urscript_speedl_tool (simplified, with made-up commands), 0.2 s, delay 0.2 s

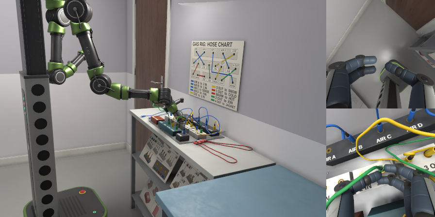R 126 442 1475, 56 81 19, 20 9 -97, 0, tips 0 -6 127, 12 14 132, -12 -1 126. L -503 276 1954, -9 94 33, 87 24 -43, 16, tips 0 17 130, 12 -16 131, -12 -16 130. Base. Camera 1334, 1 24 97, 100 -3 0

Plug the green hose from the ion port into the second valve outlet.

right: speedl(in_tool([-0.003, 0.008, -0.005, 0.00, 0.00, 0.00]), a=5)
right: rq_move(219)
right: set_thumb([0.000, -0.011, 0.000])
right: set_index([0.000, 0.006, -0.004])
right: set_middle([0.000, 0.014, -0.001])
left: speedl(in_tool([-0.002, -0.001, -0.001, 0.00, 0.00, 0.00]), a=5)
left: rq_move(222)
left: set_thumb([0.000, 0.000, 0.000])
left: set_index([0.000, 0.000, 0.000])
left: set_middle([0.000, 0.000, 0.000])
set_base([0.000, 0.000, 0.00])
